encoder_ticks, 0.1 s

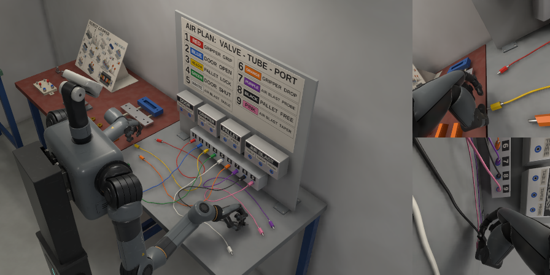R joints -12 19 -23 99 -48 -42 23, 530 -294 26, 37 -63 -68, 92 34 19, 1, tips 16 33 107, 25 57 109, 6 45 64, -14 42 57. L joints -15 15 9 115 5 -68 23, 450 435 48, 1 -1 -100, -89 -46 0, 9, tips 17 -28 107, 26 -64 109, 6 -44 75, -13 -40 67. Torso joints 762. Base. Camera -334 -1164 1485, 47 61 -63, 79 -61 0
1912,2270,1789,3178,1499,1573,2306,1,16,33,107,25,57,109,6,45,64,-14,42,57,1881,2223,2151,3360,2101,1274,2314,9,17,-28,107,26,-64,109,6,-44,75,-13,-40,67,762,0,0,2048

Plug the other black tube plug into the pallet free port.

1924,2321,1772,3291,1657,1521,2169,1,19,45,101,24,46,103,6,45,63,-13,43,57,1881,2223,2151,3359,2100,1274,2314,9,17,-28,107,26,-64,109,6,-44,74,-13,-40,66,762,0,0,2048
